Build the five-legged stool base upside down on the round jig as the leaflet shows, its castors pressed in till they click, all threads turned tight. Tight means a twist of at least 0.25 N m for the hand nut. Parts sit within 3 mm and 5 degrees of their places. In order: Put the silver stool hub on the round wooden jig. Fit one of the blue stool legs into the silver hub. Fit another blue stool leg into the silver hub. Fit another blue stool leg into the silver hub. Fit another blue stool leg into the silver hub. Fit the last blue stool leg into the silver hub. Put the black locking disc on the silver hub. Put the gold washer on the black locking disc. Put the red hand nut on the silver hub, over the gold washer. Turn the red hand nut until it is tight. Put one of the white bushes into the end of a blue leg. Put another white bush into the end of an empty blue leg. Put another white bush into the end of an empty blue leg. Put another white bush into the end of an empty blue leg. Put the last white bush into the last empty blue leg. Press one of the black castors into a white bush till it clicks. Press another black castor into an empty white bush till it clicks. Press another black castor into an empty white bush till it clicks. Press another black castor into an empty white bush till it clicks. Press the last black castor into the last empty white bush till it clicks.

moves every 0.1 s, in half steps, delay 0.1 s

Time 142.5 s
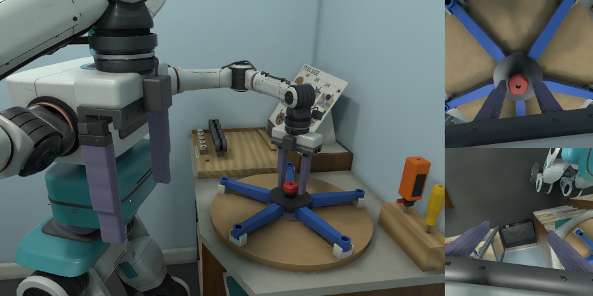C523 R471559342500600500521500598128e416526304 L546619458500600500581500441056e512552525

L499502502500388500500e501500498
L499500502500388500500
L498500499500388500500
L498502499500388500500e501498498
L498500499500386500500
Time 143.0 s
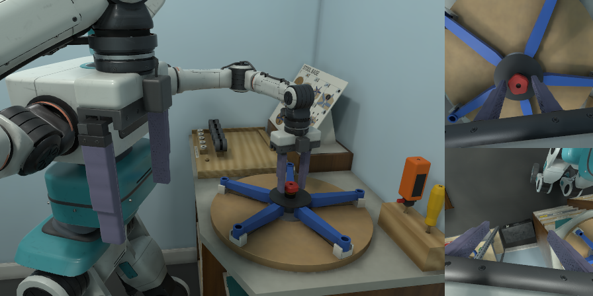C523 R471559342500600500521500598128e416526304 L546619458501600500590499544056e512552525

L498498499500386500500
L498500499499388502500e501500498
L500500500500388500500
L499500502500388500500
L497500501500388500500e500502500
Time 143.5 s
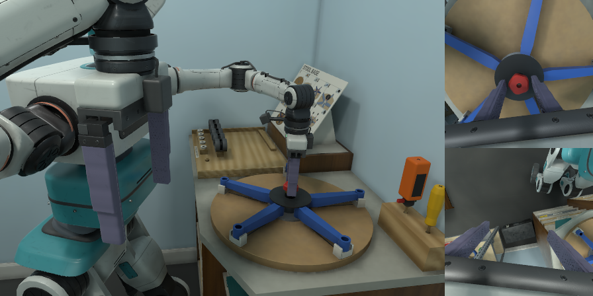C523 R471559342500600500521500598128e416526304 L545619458500600501503499600056e512552525

L500500500500388500500
L500500500500388500500e501500498
L500502500500388500500
L500500500498388499500e499500502
L498500499498388499500
